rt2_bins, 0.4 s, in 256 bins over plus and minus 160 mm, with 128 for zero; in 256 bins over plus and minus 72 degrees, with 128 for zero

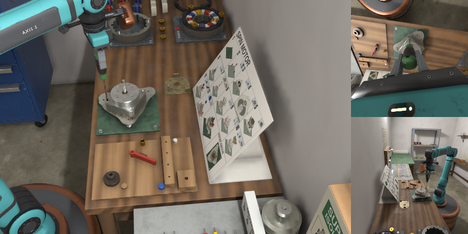R 456 124 1042, -1 0 -100, 3 100 0, 31. Camera 233 -841 1801, 30 62 -73, 89 -46 -1

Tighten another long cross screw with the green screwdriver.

0 127 127 128 128 128 46 205
